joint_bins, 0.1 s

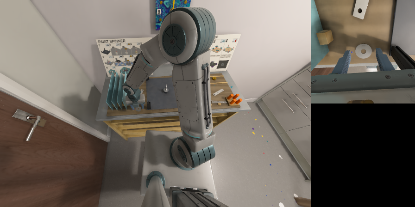R joints -24 27 27 126 -23 32 59, 327 292 35, 0 0 -100, 16 -99 0, 55. Torso joints 514. Base. Camera -9 154 660, 51 3 -86, 5 -100 0

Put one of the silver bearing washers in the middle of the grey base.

127 130 126 128 127 126 130 128 128 128 128 128
